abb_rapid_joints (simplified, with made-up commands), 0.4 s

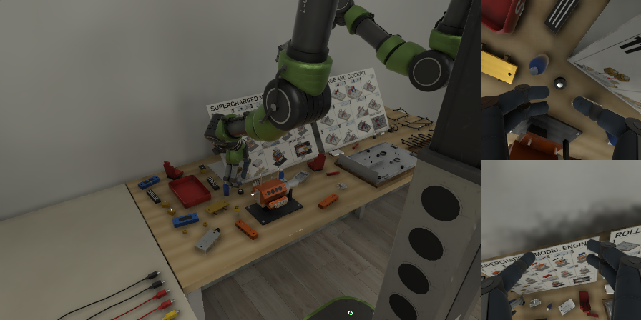R joints -2 0 117 41 -73 90, 595 -134 1171, 64 1 -77, -11 -99 -11, 73, tips 0 -46 145, 12 44 147, -12 44 147. L joints 4 3 64 46 -60 97, 461 170 825, -7 -6 -100, 50 -87 2, 30, tips 0 24 129, 12 -23 130, -12 -23 130. Torso joints 844. Base. Camera -310 622 1421, 75 -44 -50, -52 -85 -3
T_ROB_R: MoveAbsJ [-2.3,0.4,116.8,40.6,-73.1,89.8], v10, fine, tool0;
T_ROB_R: g_MoveTo 73.3;
T_ROB_R: Set_thumb [0.0,-46.0,145.2];
T_ROB_R: Set_index [11.5,44.4,146.7];
T_ROB_R: Set_middle [-11.5,44.4,146.7];
T_ROB_L: MoveAbsJ [3.8,3.2,64.1,45.8,-60.0,96.5], v10, fine, tool0;
T_ROB_L: g_MoveTo 29.6;
T_ROB_L: Set_thumb [0.0,24.2,129.1];
T_ROB_L: Set_index [11.5,-22.6,130.3];
T_ROB_L: Set_middle [-11.5,-22.6,130.3];
Set_torso [844.0];
Set_base [0.0,0.0,0.0];

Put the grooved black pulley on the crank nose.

T_ROB_R: g_MoveTo 73.6;
T_ROB_R: Set_thumb [0.0,-46.3,145.2];
T_ROB_R: Set_index [11.5,44.7,146.8];
T_ROB_R: Set_middle [-11.5,44.7,146.8];
T_ROB_L: MoveAbsJ [3.7,6.9,53.0,49.3,-54.8,90.1], v150, fine, tool0;
T_ROB_L: g_MoveTo 30.2;
T_ROB_L: Set_thumb [0.0,24.4,129.2];
T_ROB_L: Set_index [11.5,-22.4,130.3];
T_ROB_L: Set_middle [-11.5,-22.9,130.5];
Set_base [0.1,0.0,0.0];
